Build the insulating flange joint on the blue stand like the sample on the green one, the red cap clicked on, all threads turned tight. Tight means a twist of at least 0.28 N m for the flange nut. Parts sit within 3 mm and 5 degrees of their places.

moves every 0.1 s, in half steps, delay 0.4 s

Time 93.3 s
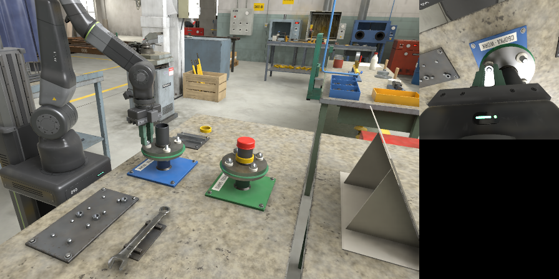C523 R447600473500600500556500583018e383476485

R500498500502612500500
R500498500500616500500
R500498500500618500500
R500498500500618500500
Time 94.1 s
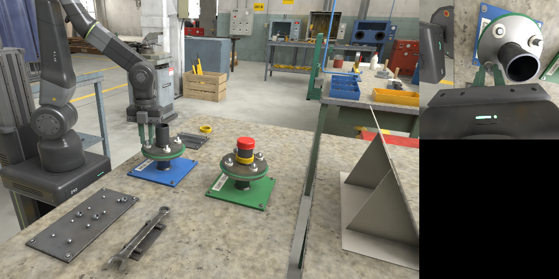C523 R447600473500600500596500472018e383476485

R500498500500618500500
R500498498500618500500
R500498498500618500500
R500498500500616500500
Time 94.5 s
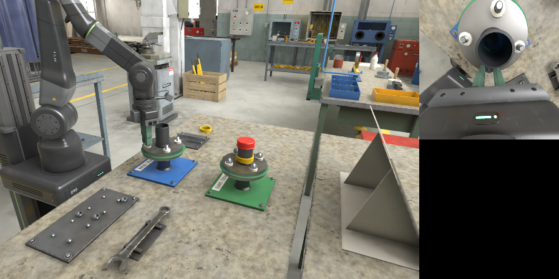C523 R447600473500600500538500407018e383476485

R500498500500616500500
R500498500500618500500
R500498498500618500500
R500498498500618500500
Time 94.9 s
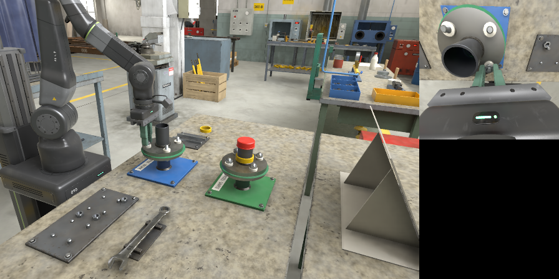C523 R447600473500600500451500413018e383476485

R500498498500618500500
R500498500500616500500
R500498500500616500500
R500498500500614500500
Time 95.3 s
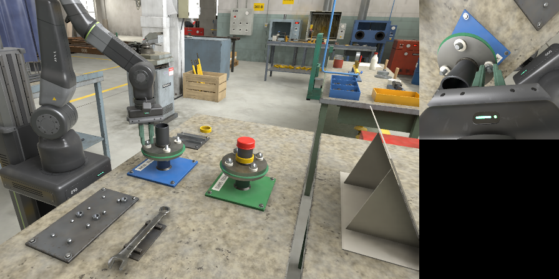C523 R447600473500600500401500484018e383476485

R500498498500602500500
R500498498500580500510
R500498498500546500507
hold
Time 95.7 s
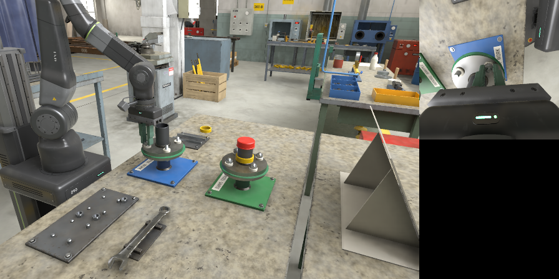C523 R447600473500600500425500566018e383476485

hold
R498500500500492500500
R498500500500450500500
R498500500500404500500
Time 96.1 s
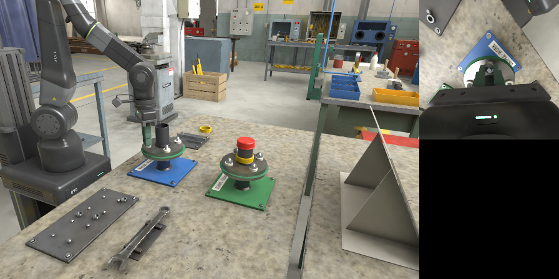C523 R447600473500600500456500590025e383476485

R500500500500386500500
R500500500500384500500
R498498500500382500500
R498498498500382500500
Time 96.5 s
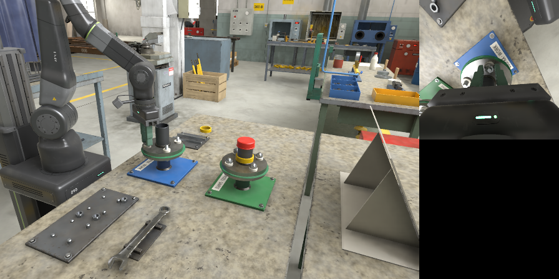C523 R447600473500600500426500567025e383476485

R500500498500384500500
R500500500500384500500
R500500500500382500500
R498500500500382500500
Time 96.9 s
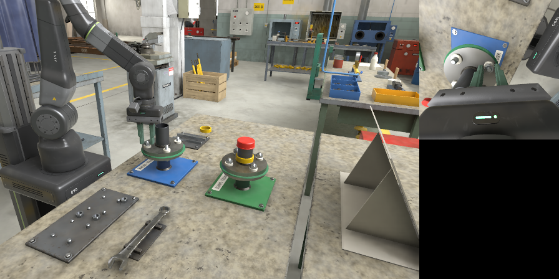C523 R447600473500600500401500484025e383476485

R498500500500382500500
R500498500500382500500
R500498498500384500500
R500500498500384500500
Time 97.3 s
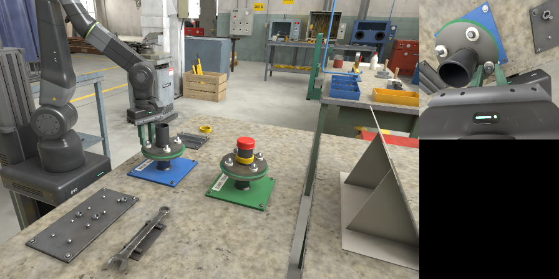C523 R447600473500600500451500413025e383476485

R498500500500382500500
R498500500498382500500
R500500500498382500500
R500500500500384500500
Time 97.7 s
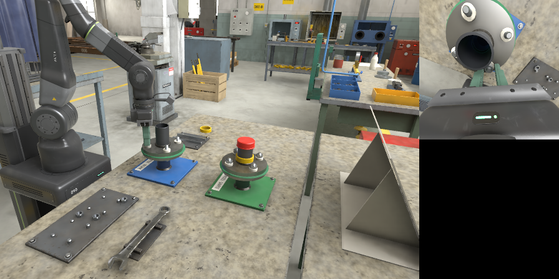C523 R447600473500600500537500407025e383476485

R500498500500384500500
R498498498500382500500
R498500500500382500500
R500500500500386500500
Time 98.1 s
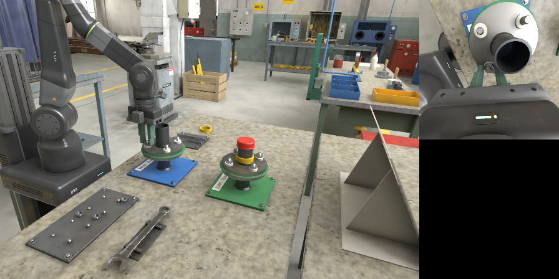C523 R447600473500600500596500471025e383476485

R500500500500400500500
R500500498500420500500
R498500498500454500500
hold
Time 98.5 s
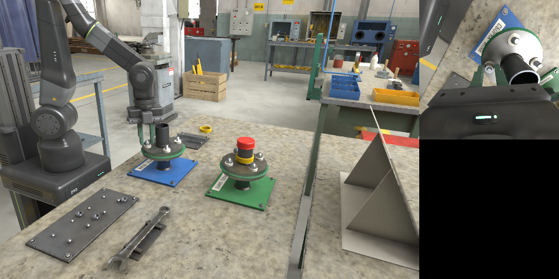C523 R447600473500600500583500557025e383476485

hold
R500498500
R500498500502500500475
hold
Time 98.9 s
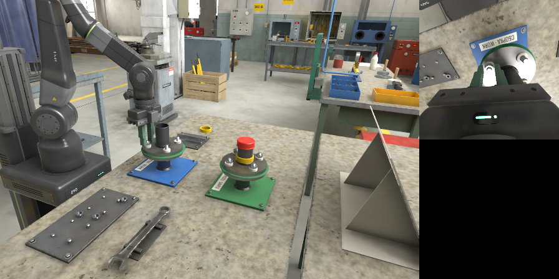C523 R447600473500600500555500583025e383476485

R500500500500500500500
hold
hold
hold
R498500500500508500500
